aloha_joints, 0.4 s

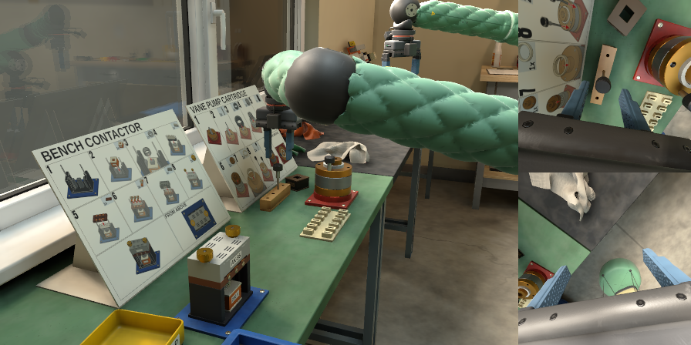R joints 117 48 -98 100 -70 98 -108, 756 -248 280, 0 1 -100, -32 -95 0, 110. L joints 112 42 -109 92 105 -85 -25, 846 238 129, 0 0 -100, -95 -31 0, 46. Torso joints 462. Camera 51 1210 474, 63 -71 -30, -75 -66 -1
[1.948, 0.735, -1.904, 1.614, 1.841, -1.481, -0.431, 0.42, 2.048, 0.835, -1.711, 1.751, -1.220, 1.718, -1.891, 1.00, 0.462]

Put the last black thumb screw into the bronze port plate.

[1.926, 0.742, -1.906, 1.622, 1.823, -1.464, -0.429, 0.42, 2.048, 0.835, -1.711, 1.751, -1.220, 1.718, -1.891, 1.00, 0.462]
